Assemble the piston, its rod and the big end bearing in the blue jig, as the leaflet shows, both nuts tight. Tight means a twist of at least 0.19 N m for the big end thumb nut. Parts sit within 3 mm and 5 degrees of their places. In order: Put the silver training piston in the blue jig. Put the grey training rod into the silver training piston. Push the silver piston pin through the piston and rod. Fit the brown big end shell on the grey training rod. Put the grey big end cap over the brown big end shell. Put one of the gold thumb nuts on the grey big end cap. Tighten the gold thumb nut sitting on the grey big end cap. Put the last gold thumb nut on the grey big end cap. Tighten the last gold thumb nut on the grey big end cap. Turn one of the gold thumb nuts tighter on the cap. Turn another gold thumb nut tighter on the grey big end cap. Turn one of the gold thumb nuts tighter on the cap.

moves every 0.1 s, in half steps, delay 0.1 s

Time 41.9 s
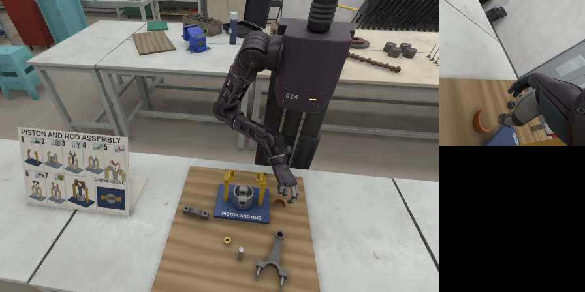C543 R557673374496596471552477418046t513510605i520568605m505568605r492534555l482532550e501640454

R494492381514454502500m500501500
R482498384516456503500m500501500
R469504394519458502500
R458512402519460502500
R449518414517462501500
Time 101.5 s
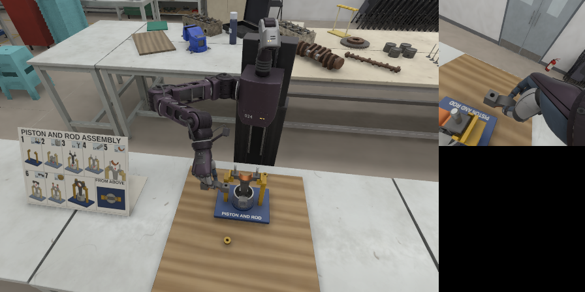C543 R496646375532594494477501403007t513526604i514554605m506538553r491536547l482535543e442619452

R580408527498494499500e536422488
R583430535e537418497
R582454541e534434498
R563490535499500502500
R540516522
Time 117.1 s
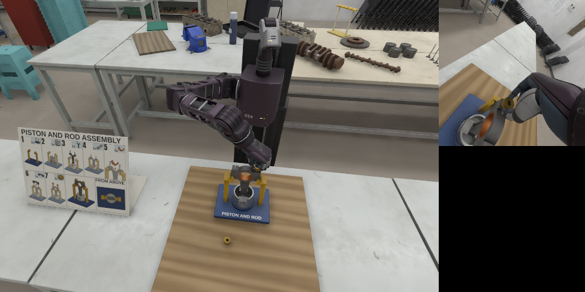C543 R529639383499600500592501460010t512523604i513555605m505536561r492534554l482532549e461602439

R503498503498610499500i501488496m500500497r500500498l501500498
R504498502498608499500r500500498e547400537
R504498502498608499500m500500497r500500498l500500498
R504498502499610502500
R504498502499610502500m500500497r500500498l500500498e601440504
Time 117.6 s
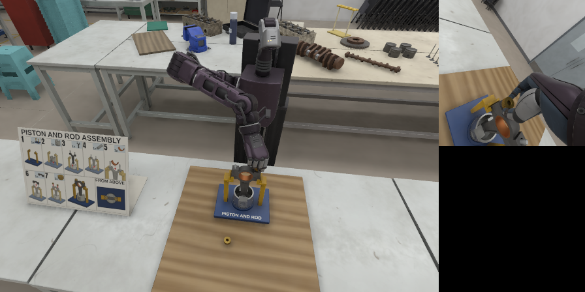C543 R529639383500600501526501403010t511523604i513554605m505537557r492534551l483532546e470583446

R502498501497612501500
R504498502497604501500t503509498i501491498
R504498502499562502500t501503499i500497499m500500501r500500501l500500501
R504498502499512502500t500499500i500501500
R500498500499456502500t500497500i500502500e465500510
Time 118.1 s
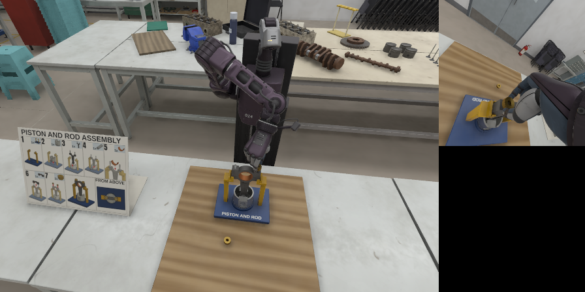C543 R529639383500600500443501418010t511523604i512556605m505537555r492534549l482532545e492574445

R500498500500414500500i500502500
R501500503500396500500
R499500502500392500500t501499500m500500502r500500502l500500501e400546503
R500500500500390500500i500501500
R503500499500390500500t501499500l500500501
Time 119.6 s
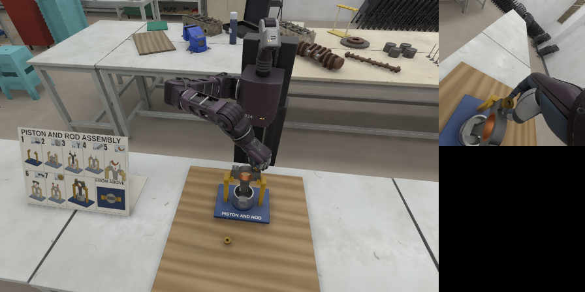C543 R529639383499600500588501452010t512523604i513554605m505536561r491534554l482533548e461602439

R504498502500610500500r500500498
R503498503499610502500m500500497r500500498l500500498
R502498501497610501500i502489497r500500498e593422518
R502498501497608501500
R502498501499610502500t504512497m500500498r500501498l500501498
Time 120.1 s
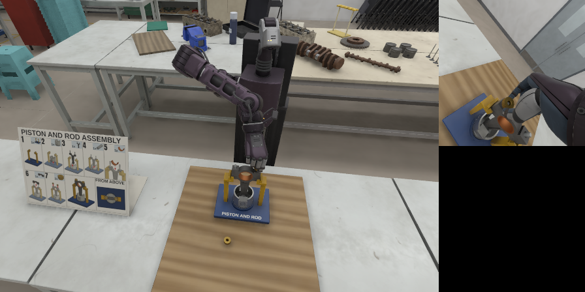C543 R529639383501600500495500400009t511523604i513554605m505537556r491533550l482533545e481575447

R504500502499602502500t503509498i501491498r500500498l500500499
R504498502499562502500t501503499i500497499m500500499r500499500
Rt500499500i500501500m500500501r500500501l500500501
Rt500497500i500503500r500500501l500500501
Rt500497500
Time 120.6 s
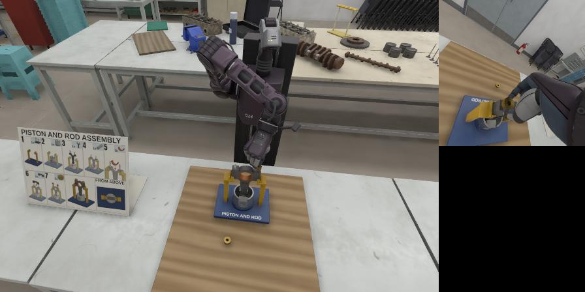C543 R529639383501600500442500419011t511522604i513555605m505537555r492533550l482534544e493573446

hold
Rt501499500i500501500m500500502r500500502l500500501
R502500501500490500500m500500504
R502500501500452500500i499501500m500500505l500500501
R502500501502414501500t501500500r500500502l500500501
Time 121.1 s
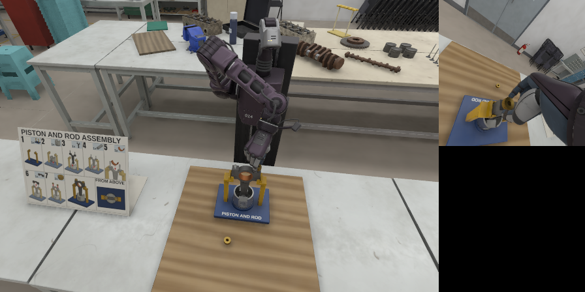C543 R529639383500600500448500415015t512520604i513558606m505536559r492533552l481534546e489574446

R499500502500394500500e398532507
R499500502500390500500m500500501r500500502l501500501
R502500501500390500500m500500501r500500502l501500501
R503500499500388500500l500500501
R501500498501390498500l500500501
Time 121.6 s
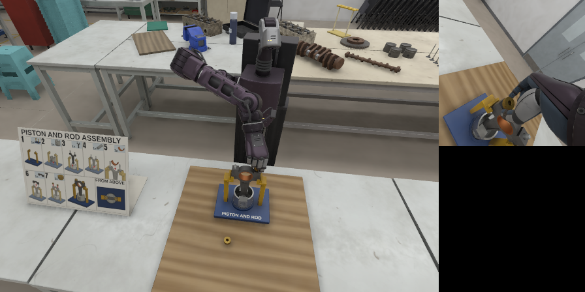C543 R529639384499600501532501405015t512520604i512559606m505536562r492533554l482534547e468584446

R500500500501390498500t500504500i500494500l500499503
R502500501500388500500l501499502e501584454
R504500502500396500500i500493500
R504500502501436498500t500504500i500498499
R504500502498488499500t500503499i501493498
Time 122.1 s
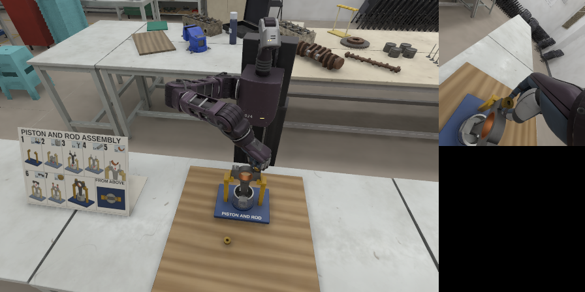C543 R529639383499600500597501476011t513522604i512556606m506536562r492533555l482533550e463607435

R501500503499546502500t501508498i502490497m500500498r500501499l500500499e480472524
R501500503499586502500t501512497i502486496m500500497r500500497l500500498
R503500503499604502500l501500498e490416551
R503498503498610499500m500500497r500500498l501500498
R503498503498612499500t503511497r500500498l501500498
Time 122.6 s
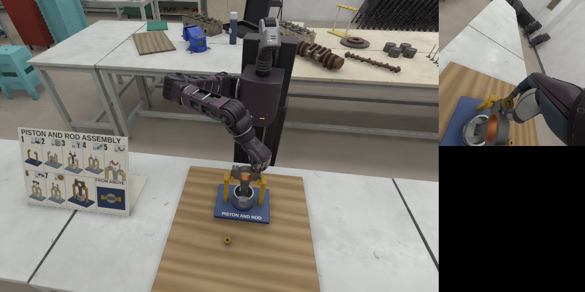C543 R529639383499600501578501438010t511523604i513554605m506537560r492533553l482533548e461598441

R504500502498610499500t504511497m500500497r500500498l500500498
R504500502499610502500e592420515
R502498501499610502500m500500497r500500498l500500498
R502498501499612502500
R504498502497604501500t502509498i501490498
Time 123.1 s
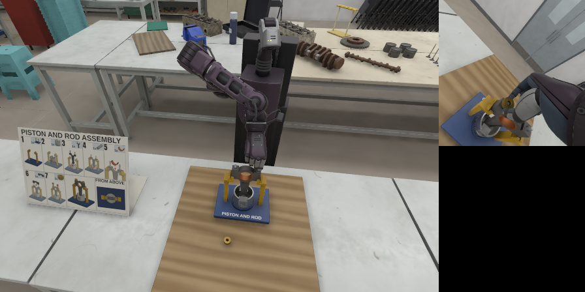C543 R529639383500600501478501402010t512523604i513554605m506537555r492533550l482533545e485574446

R504498502497562503500t501503499i501497499m500500501r500500501l500500501
R502500501499512502500t500499500i500501500
R500500500500456500500t500496500i500503500
R502500501500414500500i500503500
R501500503500396500500t500497500e402532509
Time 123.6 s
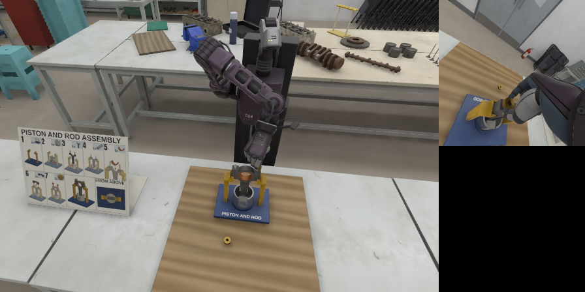C543 R529639383500600501465501406014t511521604i512557606m506537556r492533550l482533546e483576446

R499500502500392500500t501500500i500502499m500500502r500500501l500500501
R500498500500392500500t501500500m500500504r500501503
R500500500500390500500m500500505l500500501
R501500498501392498500m500500504r500501503l500500501
R501500498501390498500t501504500i500497500m499500503r500500503l500500503e473590464
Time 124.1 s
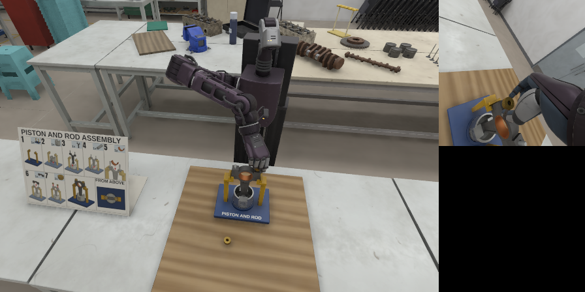C543 R529639384499600501552501414016t512520604i513559605m506536559r492534553l482533547e464589444

R502500501500390500500
R504500502498398499500i500497500
R504500502498438499500t500503500i500496500
R504500502498488499500t500498500
R504500502499544502500i500498500e483472523
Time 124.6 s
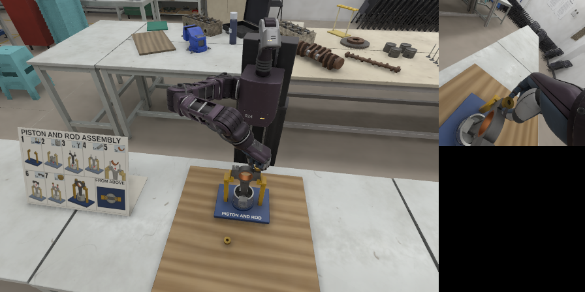C543 R529639383500600500599500484011t513523604i513557605m505536562r492534556l482533550e464608434

R502500501499588502500t500504499i500497499r500500499
R501498503500606500500t501509498i501493498m500500498r500500498l501500499
R503498503498608499500t501513497i501489497m500500497r500500497l501500498e517402545
R504498502500610500500t502510498
R504498502500610500500t502510498m500500497r500500498l501500498
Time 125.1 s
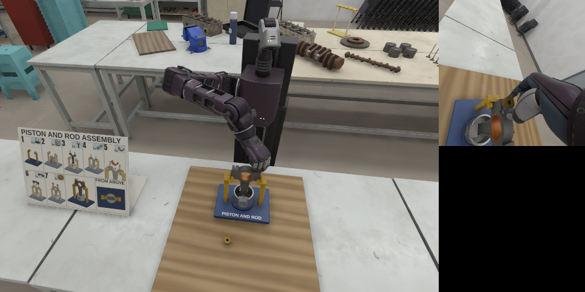C543 R529639383499600500564501423009t512524604i513555605m505536560r492534554l482533549e462592443

R503498499498610499500i502489497r500500498l500500498e591422517
R503498499498610499500m500500497r500500498
R502498501499612502500t502511497i502490497r500500498l500500498
R504498500499604502500t502508498i501493498
R504498500500564500500t501503499i500498499m500500501r500500501l501500500
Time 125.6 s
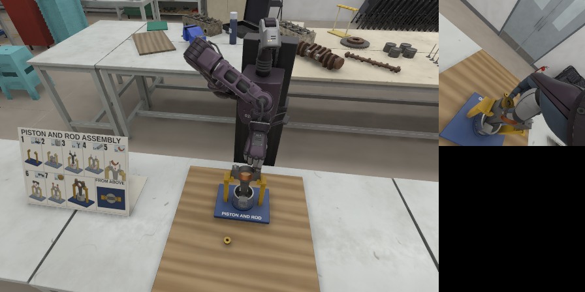C543 R529639383500600500460500409009t512523604i513554605m505536556r492534551l482533545e491574446

R502498501500512500500t500499500i499501500l500500501
R501498503500454500500t501497500i500503500
R502500501501412498500
R501502503501394498500
R499500502500390500500m500500501l500500501e399550501
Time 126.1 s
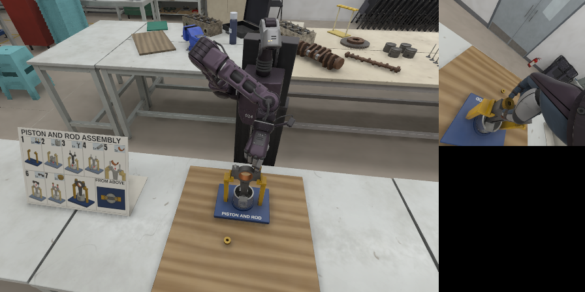C543 R529639383500600500474500404014t511521604i513557605m505536557r492534552l482533546e483575446

R502500501500392500500t501499500m500500503r500500502
R502500501501392498500m500500504l500500502
R501500498501392498500i500501500m500500502
R501500498500390500500t500504500i499497500m500500503r499500502l500500503
R502500501500390500500
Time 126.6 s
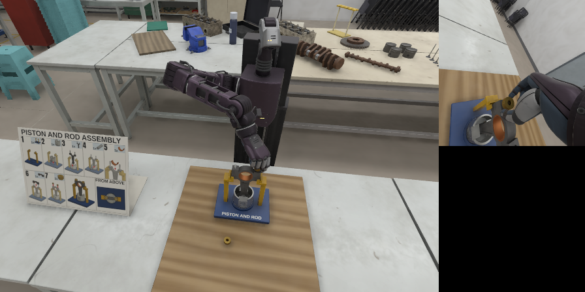C543 R529639383499600500567501426015t512520604i513558605m505536560r492534553l482533548e462594443

R504500502500396500500t500504500e528564453
R504500502500436500500t500504500i500501500
R504500502500488500500t500501500i500498500
R501500503499544502500t501505499i501494499m500501499r500500499l500500499
R501500503499588502500t501506498i501493498m500500497r500500497l501500498e472444542
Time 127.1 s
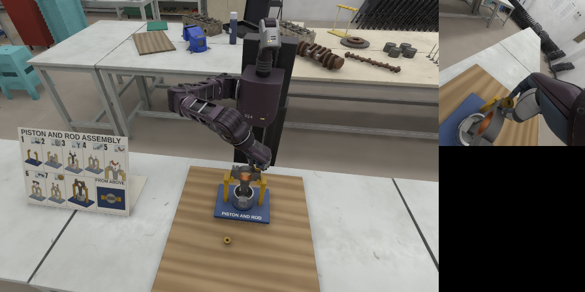C543 R529639383500600500599500483011t512523605i512558605m505536562r491534555l482533550e464608434

R503498503498606499500t501504499i501494499
R504498502498610499500t502505499i501493499m500500497l501500498e517402545
R504498502500610500500t502506498i501492498m500500497r500500498l501500498
R505498502500608500500t502508498i501492498r500500498
R504500500497610501500t503509498i501491497m500500497r500500498l500500498e593418518
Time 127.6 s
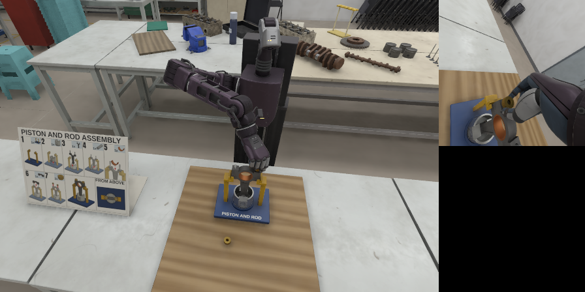C543 R529639383500600501538501407010t512524604i513556605m505536558r491533552l483533547e469583446

R503498499497610503500t503511497i501490497r500500498l500500498
R503498499499610502500m500500497r500500498
R503498499499604502500t503509498i501492498
R502498501499562502500t501503500i500497500m500500501r500500501
Rt500499500i500501500l500500501
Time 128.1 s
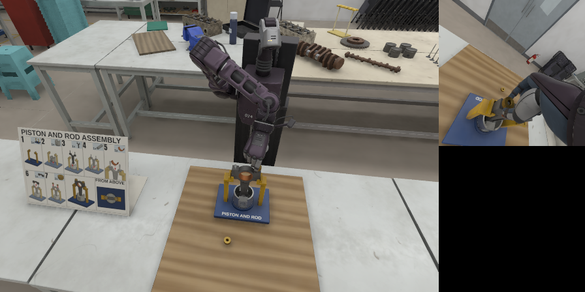C543 R529639383501600500452501412009t511524604i513555605m505536554r492533549l482533545e490574446

Rt500498500i500502500
hold
hold
hold
R503498499499454502500
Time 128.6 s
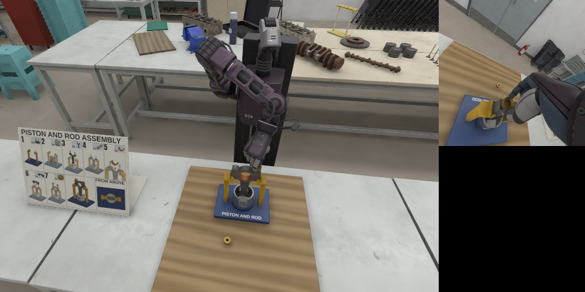C543 R529639383500600500444500417013t511521604i513557605m505536556r492533551l482533546e492574445

R504498500499408502500
R501498503500390500500t501499500m500500502r500500501l500500501e393534509
R499500502501388498500
R502500501501388498500t501499500i500501500r500500502l500500501
R502500501500388500500m500500502l501500501
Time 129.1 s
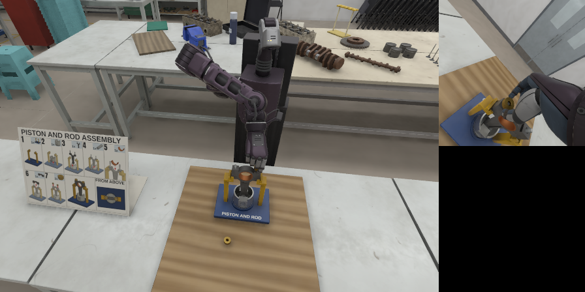C543 R529639383499600500514500401014t512521604i513558605m505536557r492533551l482533546e473581446

R501500498500388500500r500500502l501500501
R501500498500388500500t501504500i500496500m500500504r500501503l501500503e475590463
R500500500500388500500l500500503
R504500502500396500500i500496500l500500502
R504500502501436498500t500501500i500498499
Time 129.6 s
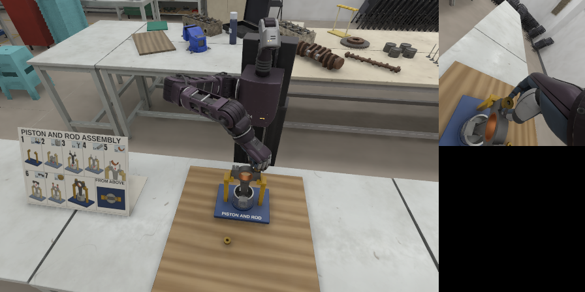C543 R529639383499600500592501460011t513523604i513557605m505536561r492534555l482533549e462604438

R504500502498488499500t500505499i501493498m500500499r500500499l500500499
R503500503499544502500t499510497i501490497m500500497r500500497l500500498e478474525
R501498503499586502500i501491498l501500498
R502498501498604499500t501505499i501495499m500500497l501500498e487420549
R504498502498608499500t502506499i501494499m500500497r500500498l501500498
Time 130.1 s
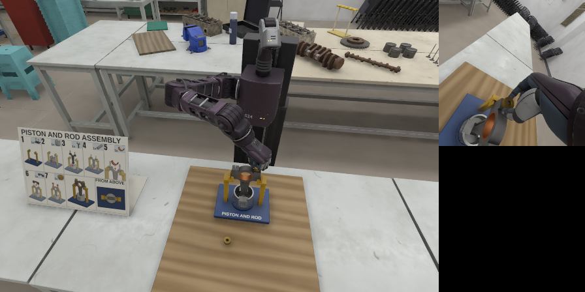C543 R529639383499600500590501456010t512524604i513555605m505536560r492534553l482533548e461603438

R504498502500610500500t502507498i501492498r500500498l500500498
R504498500500612500500t502509498i501491498m500500497r500500498l500500498
R504498500498610499500t502510498i501490497r500500498l500500498e589418516
R504498500498610499500t502511497i501490497m500500498r500500498
R504500500499612502500t503512497i501489497m500501498r500500498l500501498
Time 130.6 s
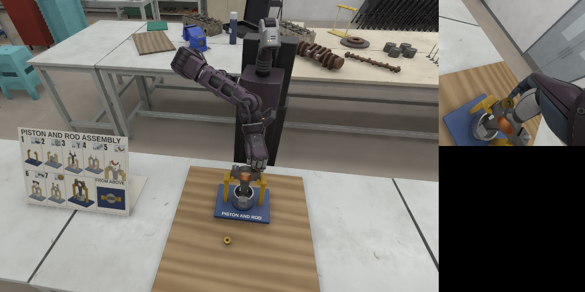C543 R529639383500600500512500401010t512523604i514555605m505536555r492534550l482533545e474579447

R504500500499602502500t502509498i501492498
R504498500499562502500t501503499i500497499m500500501r500500501l500500501
R502498501500512500500t500499500i500501500
R502500501500456500500t501497500i500503500
R502500501502414501500
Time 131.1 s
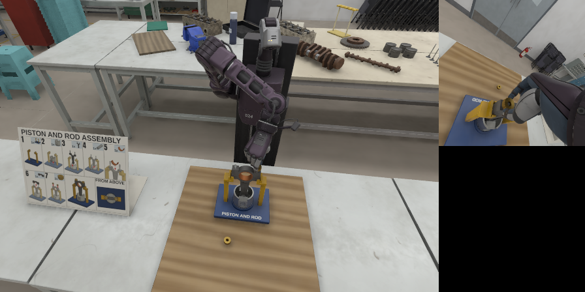C543 R529639383500600500448499414011t511522604i513555605m505537555r492534550l482533545e491574445

R501500503502396501500e399538505
R501500503501392498500i500501500m500500503r500500502l500500501
R502500501501390498500t501499500i500501500m500500505
R500500500500392500500m500500505l500500501
R501500498500390500500m500500504r500500502l500500501
